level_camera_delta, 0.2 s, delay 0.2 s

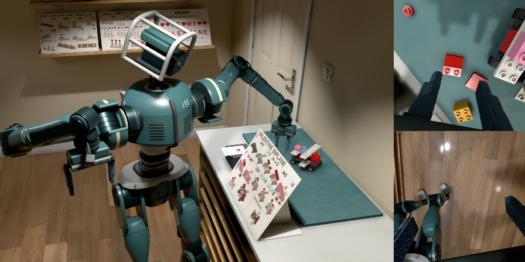R -296 720 1039, 0 100 0, -85 0 -52, 110. L 429 1030 1831, 0 100 -1, 86 -1 -51, 44. Base. Camera 1136, 1 46 89, 100 -1 0

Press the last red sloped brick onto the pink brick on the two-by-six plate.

R501500500 L490546501500498500500 B500500500
